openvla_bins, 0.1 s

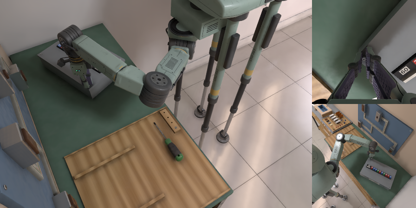R -302 -91 1108, 1 60 80, -4 -80 60, 7. Base. Camera 923, -1 -60 -80

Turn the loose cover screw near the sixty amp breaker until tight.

128 127 128 129 154 162 1 128 128 128
